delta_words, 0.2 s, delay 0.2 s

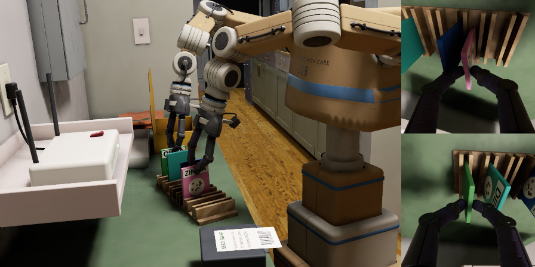R -98 370 1188, -19 96 -21, 46 -10 -88, 6, tips 0 -10 148, 0 12 148. L -33 371 1028, -32 95 2, 49 18 -85, 6, tips 0 11 148, 0 -11 149. Base. Camera 484, -2 27 96, 100 6 0

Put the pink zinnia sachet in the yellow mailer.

R up 3 close 6t500508496i500488495 L up 2 close 6t500491497i500512495 B500500500
